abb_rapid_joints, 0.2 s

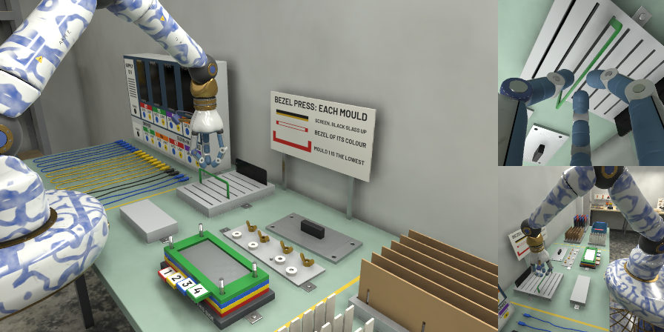R joints -21 39 -5 92 4 49 7, 542 158 114, -1 0 -100, 99 15 -1, 16, tips 0 -17 147, 13 8 147, -14 8 147. Torso joints 573. Base. Camera 96 -732 473, 51 78 -35, 83 -55 -2
MoveAbsJ [-21.4,39.4,-4.6,91.9,3.6,49.3,7.1], vmax, fine, tool0;
g_MoveTo 15.6;
Set_thumb [0.0,-16.8,146.8];
Set_index [13.0,7.6,146.7];
Set_middle [-13.5,7.6,146.6];
Set_torso [573.3];
Set_base [0.0,0.0,0.0];

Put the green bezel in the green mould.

MoveAbsJ [-22.6,40.6,-5.0,89.4,4.6,50.4,10.5], vmax, fine, tool0;
g_MoveTo 16.2;
Set_thumb [0.0,-16.4,146.9];
Set_index [13.4,7.9,146.9];
Set_middle [-14.2,7.9,146.9];
Set_base [-0.1,0.0,0.0];
